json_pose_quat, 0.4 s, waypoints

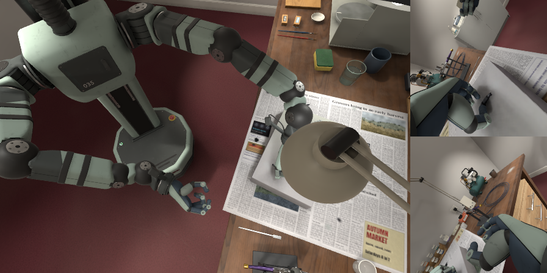R 627 136 905, 33 94 5, 89 -30 -35, 9, tips 15 24 91, 15 55 91, 5 36 62, -8 34 56. L 649 381 803, 13 9 -99, -62 78 -1, 8, tips 14 -25 90, 15 -54 91, 5 -36 62, -8 -34 55. Camera 744 114 1522, -41 14 -90, 48 87 -9
{"right": {"position": [0.627, 0.136, 0.905], "rotation": [0.516, -0.624, -0.293, -0.509], "gripper": 0.009, "thumb": [0.015, 0.024, 0.091], "index": [0.015, 0.055, 0.091], "middle": [0.005, 0.036, 0.062], "ring": [-0.008, 0.034, 0.056]}, "left": {"position": [0.649, 0.381, 0.803], "rotation": [0.076, -0.330, 0.941, 0.024], "gripper": 0.008, "thumb": [0.014, -0.025, 0.090], "index": [0.015, -0.054, 0.091], "middle": [0.005, -0.036, 0.062], "ring": [-0.008, -0.034, 0.055]}}

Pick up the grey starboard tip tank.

{"right": {"thumb": [0.014, 0.023, 0.090], "index": [0.014, 0.055, 0.091], "middle": [0.005, 0.036, 0.063], "ring": [-0.009, 0.033, 0.055]}, "left": {"position": [0.650, 0.382, 0.800], "gripper": 0.010, "thumb": [0.015, -0.023, 0.091], "index": [0.014, -0.056, 0.092], "middle": [0.005, -0.037, 0.062], "ring": [-0.008, -0.034, 0.056]}}
